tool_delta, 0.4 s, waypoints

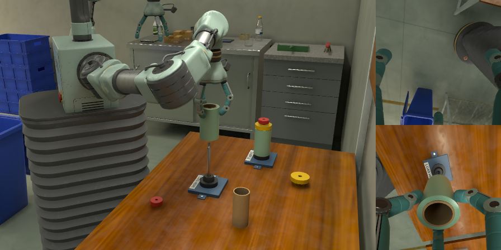R 60 377 1091, -1 100 0, 41 0 -91, 52, tips 0 -34 146, 30 17 146, -30 17 146. L -150 261 1788, 0 100 0, 37 0 -93, 142, tips 0 82 147, 71 -41 147, -71 -41 147. Base. Camera 635, 0 36 93, 100 1 0

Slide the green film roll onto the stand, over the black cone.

R501499582500500500485t500512496i486491495m514491495 L500500500500500500500 B500500500
